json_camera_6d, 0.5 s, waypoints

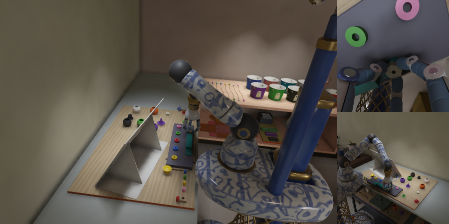R 130 112 1369, -6 89 45, 90 -15 41, 20, tips 0 -17 146, 20 3 146, -8 13 145. Base. Camera 787, 6 -88 -47
{"arm": {"position": [0.130, 0.112, 1.369], "rotation": [-0.433, -0.433, 0.791, 0.899, -0.148, 0.412], "gripper": 0.020, "thumb": [0.000, -0.017, 0.146], "index": [0.020, 0.003, 0.146], "middle": [-0.008, 0.013, 0.145]}, "base": [0.000, 0.000, 0.000]}

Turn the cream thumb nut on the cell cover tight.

{"arm": {"position": [0.130, 0.111, 1.370], "rotation": [-0.708, -0.357, 0.609, 0.704, -0.284, 0.652], "gripper": 0.004, "thumb": [0.000, -0.004, 0.140], "index": [-0.007, 0.006, 0.135], "middle": [-0.003, -0.008, 0.137]}, "base": [0.000, 0.000, 0.000]}
